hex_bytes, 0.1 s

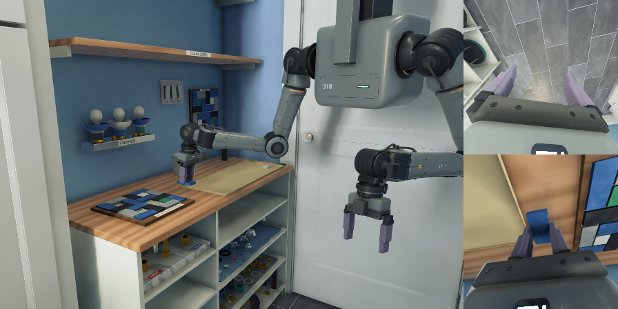R -197 404 1390, -12 99 8, -54 0 -84, 36. L 352 410 818, -4 99 -9, 57 -5 -82, 94. Base. Camera 465, 0 21 98, 100 0 0

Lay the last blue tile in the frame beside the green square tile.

8129347F4800800800B98800800800800800800000800800800
